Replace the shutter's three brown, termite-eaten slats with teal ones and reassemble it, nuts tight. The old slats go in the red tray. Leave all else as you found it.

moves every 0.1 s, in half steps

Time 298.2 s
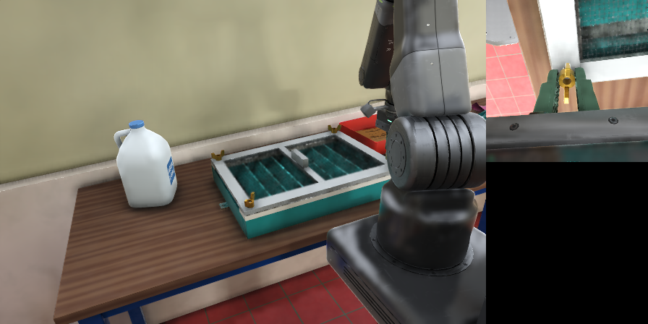C527 R593611453500600500471500596018e574468421

R500506498
R500508500
R500510500
R500510498
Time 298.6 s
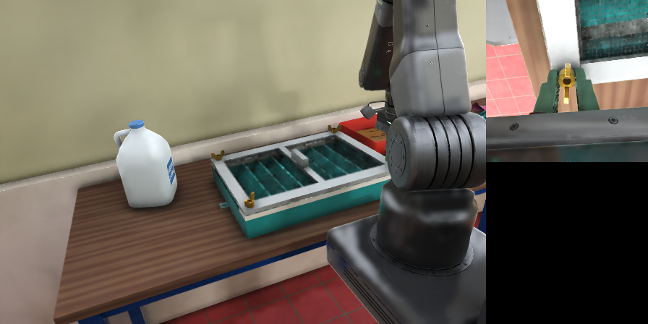C527 R593613453500600500471500596018e574469423

R500510498
hold
R500502500
hold
hold
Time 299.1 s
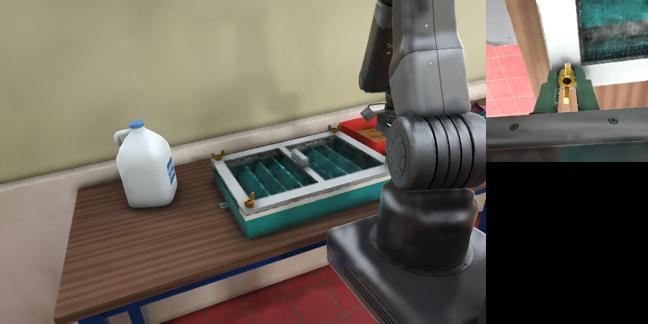C527 R593614453500600500471500596018e575469424

R500504500500546500500
R500504500500592500500
R500504500500610500500
R500504500500612500500
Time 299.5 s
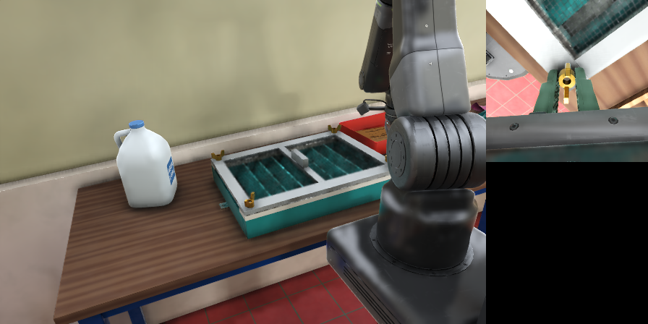C527 R593614453500600500535500594018e575469424

R500504500500610500500
R500504500500610500500
R500504500500612500500
R500504500500612500500
